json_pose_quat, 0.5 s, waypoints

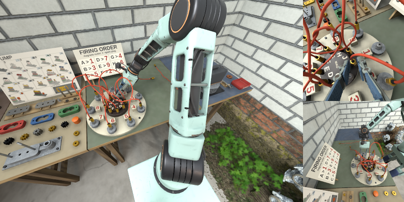R 532 112 85, 11 60 -79, 98 -18 0, 24. Base. Camera -8 105 587, 60 -25 -76, -38 -92 0
{"arm": {"position": [0.532, 0.112, 0.085], "rotation": [0.207, -0.727, -0.607, -0.245], "gripper": 0.024}, "base": [0.000, 0.000, 0.000]}

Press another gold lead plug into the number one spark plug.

{"arm": {"position": [0.536, 0.033, 0.150], "rotation": [0.112, -0.755, -0.632, -0.134]}}
